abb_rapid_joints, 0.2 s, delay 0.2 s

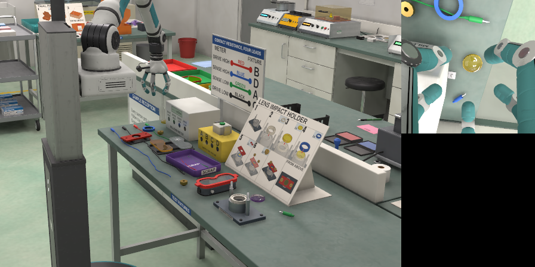R joints -52 47 94 0 39 -1, 412 451 171, 0 -1 -100, 60 80 -1, 68, tips 0 -42 147, 40 -13 146, 24 34 147, -25 34 147, -40 -13 147. Torso joints 855. Base. Camera -374 -2093 861, 35 88 -32, 93 -36 2
MoveAbsJ [-52.0,47.3,93.5,-0.2,39.5,-1.2], vmax, fine, tool0;
g_MoveTo 67.9;
Set_thumb [0.0,-42.2,146.5];
Set_index [40.0,-13.0,146.3];
Set_middle [24.3,34.0,146.9];
Set_ring [-24.5,34.0,146.6];
Set_little [-39.9,-13.0,146.7];
Set_torso [855.1];
Set_base [0.0,0.0,0.0];

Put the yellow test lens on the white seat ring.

MoveAbsJ [-53.0,61.8,78.8,0.2,39.1,-7.9], vmax, fine, tool0;
g_MoveTo 67.7;
Set_thumb [0.0,-42.3,146.2];
Set_index [40.0,-13.1,146.2];
Set_middle [24.2,33.8,146.2];
Set_ring [-24.6,34.4,146.8];
Set_little [-39.6,-13.0,146.7];
Set_base [0.0,0.2,0.0];
